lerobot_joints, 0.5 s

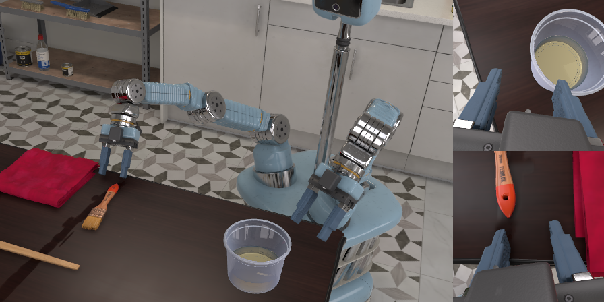R joints -17 59 12 18 -9 76 -32, 739 1 809, 42 48 -77, 75 -67 0, 48. L joints 6 7 -24 58 3 66 -26, 524 545 932, 66 11 -74, 17 -98 0, 61. Torso joints 239. Camera 1167 1183 1625, -48 -71 -51, -85 52 6
{"right_j1.pos": -16.6, "right_j2.pos": 59.4, "right_j3.pos": 12.4, "right_j4.pos": 17.6, "right_j5.pos": -9.4, "right_j6.pos": 75.7, "right_j7.pos": -32.4, "right_grip.pos": 51, "left_j1.pos": 6.4, "left_j2.pos": 7.2, "left_j3.pos": -23.7, "left_j4.pos": 58.2, "left_j5.pos": 3.2, "left_j6.pos": 66.1, "left_j7.pos": -26.4, "left_grip.pos": 65, "t1.pos": 239.0}

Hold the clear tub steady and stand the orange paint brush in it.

{"right_j1.pos": -18.0, "right_j2.pos": 50.8, "right_j3.pos": 10.6, "right_j4.pos": 36.0, "right_j5.pos": -10.3, "right_j6.pos": 58.8, "right_j7.pos": -23.4, "right_grip.pos": 51, "left_j1.pos": 6.4, "left_j2.pos": 7.2, "left_j3.pos": -23.8, "left_j4.pos": 58.2, "left_j5.pos": 3.2, "left_j6.pos": 66.1, "left_j7.pos": -26.4, "left_grip.pos": 65, "t1.pos": 239.0}
